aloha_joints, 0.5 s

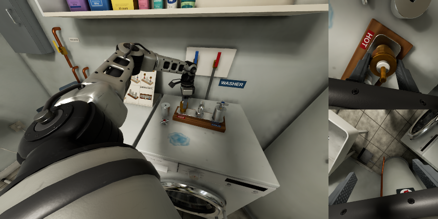R joints -12 133 39 94 -45 104 -151, 359 -309 420, 0 0 -100, 0 100 0, 110. L joints 106 57 -125 69 -74 74 151, 502 444 98, 0 0 -100, 59 80 0, 48. Torso joints 439. Base. Head 55 38. Camera 90 71 475, 46 64 -61, 82 -58 0
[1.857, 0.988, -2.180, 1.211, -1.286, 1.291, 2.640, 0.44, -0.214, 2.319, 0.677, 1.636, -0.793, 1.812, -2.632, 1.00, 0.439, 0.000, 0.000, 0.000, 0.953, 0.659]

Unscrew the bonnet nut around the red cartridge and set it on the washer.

[1.994, 1.001, -2.139, 1.219, -1.289, 1.462, 2.634, 0.35, -0.214, 2.318, 0.677, 1.637, -0.793, 1.813, -2.632, 1.00, 0.439, 0.000, 0.000, 0.000, 0.952, 0.659]
